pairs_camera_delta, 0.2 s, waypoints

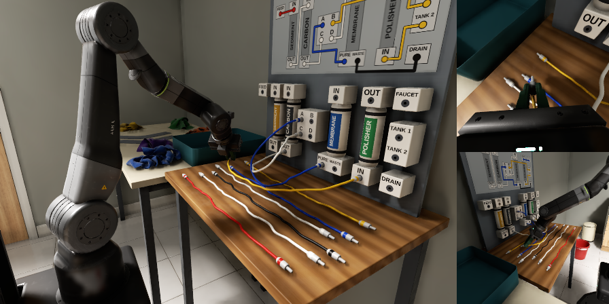R 10 18 995, 21 55 81, 95 8 -31, 12. Base. Camera 1171, -1 -96 -29

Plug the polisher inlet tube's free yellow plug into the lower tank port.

position x=-27 y=+14 z=-42 rotation rx=-0.3 ry=+8.3 rz=+2.6 grip=-12 | base forward=+0 left=+0 turn_left=+0.0
